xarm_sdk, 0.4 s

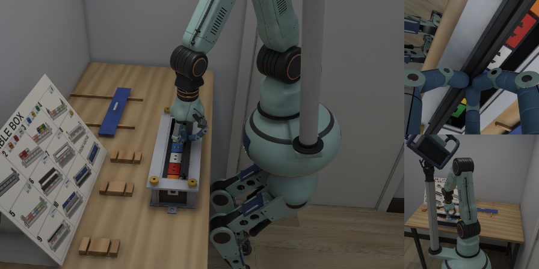R 243 223 895, 0 0 -100, 100 -1 0, 4, tips 0 -12 132, 7 6 131, -6 5 132. Base. Camera 204 1172 1620, -1 -80 -59, -100 -3 6
arm.set_servo_cartesian([243.4, 222.7, 894.7, -179.8, 0.1, 89.7])
arm.set_gripper_position(22)
arm.move_thumb(0.0, -12.5, 132.5)
arm.move_index(7.3, 5.6, 131.1)
arm.move_middle(-5.9, 5.4, 132.0)
base.move(0.0, 0.0, 0.0)

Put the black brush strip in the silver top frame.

arm.set_servo_cartesian([245.0, 223.5, 880.9, -179.8, 0.1, 89.6])
arm.set_gripper_position(0)
arm.move_thumb(0.0, -7.3, 128.9)
arm.move_index(3.5, 1.6, 128.1)
arm.move_middle(-1.6, -0.5, 127.9)
